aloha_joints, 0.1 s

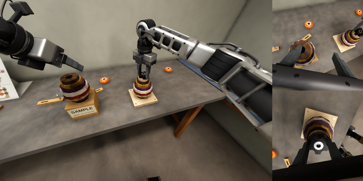R joints 87 15 -74 62 -100 102 97, 554 -93 175, 0 0 -100, -78 -63 0, 45. L joints 67 52 -34 126 -109 99 37, 451 196 297, 60 -23 -77, -36 -93 0, 82. Torso joints 403. Base. Head -6 43. Camera 123 -9 462, 73 -8 -68, -11 -99 0
[1.168, 0.904, -0.598, 2.196, -1.900, 1.720, 0.646, 0.74, 1.518, 0.263, -1.289, 1.081, -1.739, 1.782, 1.688, 0.41, 0.403, 0.000, 0.000, 0.000, -0.105, 0.750]

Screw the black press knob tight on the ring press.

[1.168, 0.904, -0.598, 2.196, -1.901, 1.720, 0.646, 0.74, 1.510, 0.262, -1.272, 1.079, -1.755, 1.788, 2.145, 0.30, 0.403, 0.000, 0.000, 0.000, -0.106, 0.750]
